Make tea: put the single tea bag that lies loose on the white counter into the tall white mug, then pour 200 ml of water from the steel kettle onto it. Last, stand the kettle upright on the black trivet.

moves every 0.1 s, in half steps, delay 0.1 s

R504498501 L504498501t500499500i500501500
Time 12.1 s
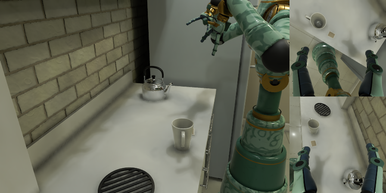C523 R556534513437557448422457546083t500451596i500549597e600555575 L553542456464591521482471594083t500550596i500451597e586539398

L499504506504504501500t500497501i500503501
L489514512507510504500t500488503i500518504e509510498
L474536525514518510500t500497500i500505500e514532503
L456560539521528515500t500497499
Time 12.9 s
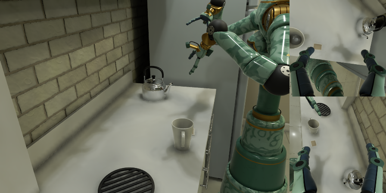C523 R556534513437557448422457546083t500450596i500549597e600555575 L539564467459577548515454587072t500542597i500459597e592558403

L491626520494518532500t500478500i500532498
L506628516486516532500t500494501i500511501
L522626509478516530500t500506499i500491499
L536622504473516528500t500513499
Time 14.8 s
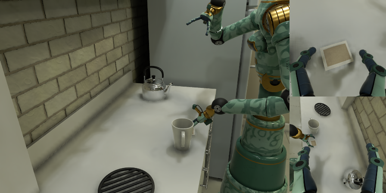C523 R556534513437557448422457546083t500450596i500549597e600555575 L543633472441571538554500584067t500539596i500461597e619583422

hold
hold
L504500499
L504504499e504504509
L502508500e507508514
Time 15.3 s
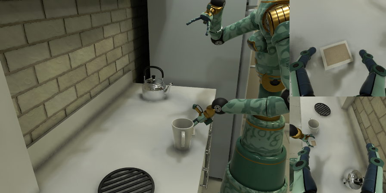C523 R556534513437557448422457546083t500450596i500549597e600555575 L543633472441571538554500584067t500539596i500461597e619583422

L502510500e505508514
L502508499
L504508499
L504510501
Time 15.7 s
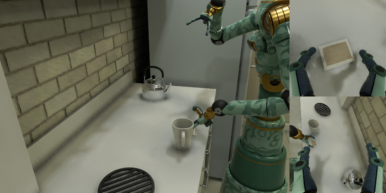C523 R556534513437557448422457546083t500450596i500549597e600555575 L543635472441571538554500584067t500539596i500461597e621584425

L502510500
L502508500
L502508500e502504509
L502508499e505506514
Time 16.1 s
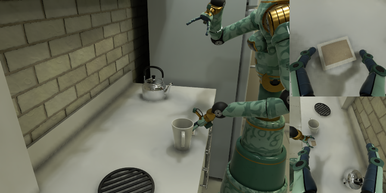C523 R556534513437557448422457546083t500450596i500549597e600555575 L544637472441571538554500584067t500539596i500461597e620584425

L502508499e503506513
L502508500
L502508500
L502510500
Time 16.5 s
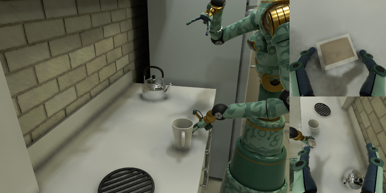C523 R556534513437557448422457546083t500450596i500549597e600555575 L544639472441571538554500584067t500539596i500461596e621585428

L502498500
hold
hold
hold
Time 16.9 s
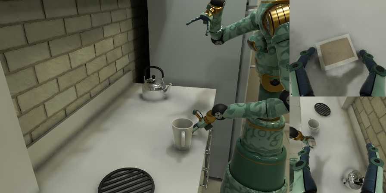C523 R556534513437557448422457546083t500450596i500549597e600555575 L543639472441571538554500584068t500540596i500461596e621585428

hold
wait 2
Lt500493500i500507500
Lt500487500i500513500
hold
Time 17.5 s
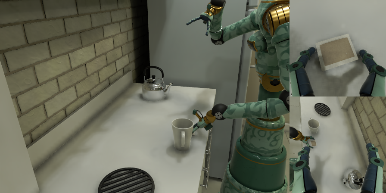C523 R556534513437557448422457546083t500450596i500549597e600555575 L544639472441571538554500584066t500539596i500461596e621585428

L502498499i500513500
Lt500496500i500512500
L502498500t500497500i500512500
Lt500496500i500512500
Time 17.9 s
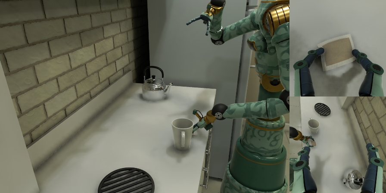C523 R556534513437557448422457546083t500450596i500549597e600555575 L544639472441571538554500584040t500527596i500476597e621585427

Lt500492500i500512500
Lt500488500i500508500
Lt500488500
Lt500488500i500504500
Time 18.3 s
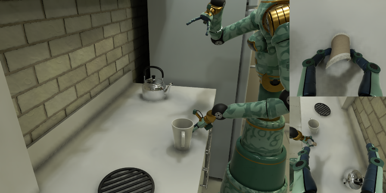C523 R556534513437557448422457546083t500450596i500549597e600555575 L544639472441571538554500584021t500520597i500488597e621585428

Lt500497499i500508498
Lt500498498i500510497
L502492500t500498498i500510497
L502482499
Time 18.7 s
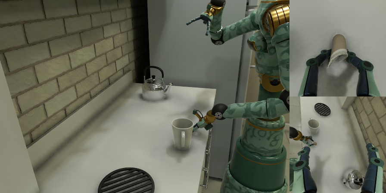C523 R556534513437557448422457546083t500450596i500549597e600555575 L544639472441571538554500584006t500512596i500495596e621585428

L501468496
L498458493t500498500
L496456489
L495460486
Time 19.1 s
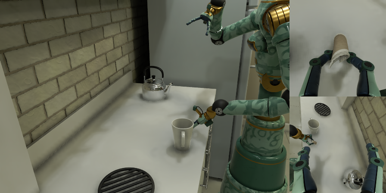C523 R556534513437557448422457546083t500450596i500549597e600555575 L543633471441571538554500584001t500511595i500498595e622584426

L498476491
hold
hold
hold
